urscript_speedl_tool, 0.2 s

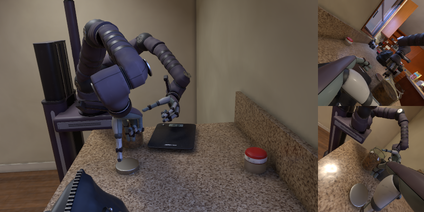R -123 347 651, 0 100 0, 14 0 99, 108, tips 15 -19 139, 23 104 141, 6 104 141, -9 32 70, -22 32 62. L -37 331 886, -76 21 -62, -63 0 77, 114, tips 15 23 138, 24 -108 141, 6 -108 141, -9 -32 70, -22 -32 63. Camera 1334, -2 32 95, 100 6 0

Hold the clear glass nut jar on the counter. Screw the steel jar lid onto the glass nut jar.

speedl(in_tool([0.000, 0.000, 0.003, 0.00, 0.00, 0.00]), a=5) # right
rq_move(14) # right
set_thumb([0.000, 0.000, 0.000]) # right
set_index([0.000, 0.000, 0.000]) # right
set_middle([0.000, 0.000, 0.000]) # right
set_ring([0.000, 0.000, 0.000]) # right
set_little([0.000, 0.000, 0.000]) # right
speedl(in_tool([-0.002, 0.000, 0.002, 0.00, 0.00, 0.00]), a=5) # left
rq_move(0) # left
set_thumb([0.000, 0.000, 0.000]) # left
set_index([0.000, 0.000, 0.000]) # left
set_middle([0.000, 0.000, 0.000]) # left
set_ring([0.000, 0.000, 0.000]) # left
set_little([0.000, 0.000, 0.000]) # left
